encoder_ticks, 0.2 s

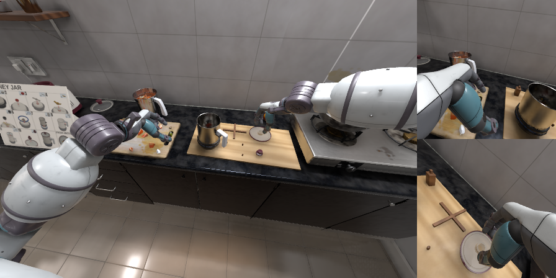R joints 130 47 -120 105 64 -41 53, 784 -164 76, 0 0 -100, 94 35 0, 46, tips 21 25 153, 34 91 154, 9 91 155. L joints 27 48 1 141 32 -74 81, 602 265 145, 38 -51 -77, -86 -51 -8, 48, tips 21 -11 153, 21 -105 154, 9 -54 93. Torso joints 441. Base. Head 10 47. Camera 213 14 546, 67 12 -73, 17 -99 0
3530,2582,688,3238,2771,1580,2648,46,21,25,153,34,91,154,9,91,155,2353,2597,2063,3655,2412,1203,2965,48,21,-11,153,21,-105,154,9,-54,93,441,0,0,2048,2161,2581

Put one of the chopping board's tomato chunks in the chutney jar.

3530,2582,688,3239,2771,1581,2647,46,21,25,153,34,91,154,9,91,155,2441,2666,2000,3633,2444,1073,2936,35,23,-21,138,23,-95,139,9,-54,93,441,0,0,2048,2160,2581
